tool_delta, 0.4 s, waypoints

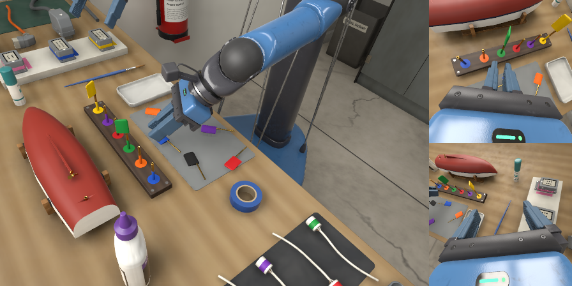R -267 365 761, -32 64 -70, -90 0 43, 94. L -80 457 473, -68 73 -9, -17 -5 98, 16. Camera 523, 6 71 70, 100 -8 0

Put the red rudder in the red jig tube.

R500500500 L438485445495450485500
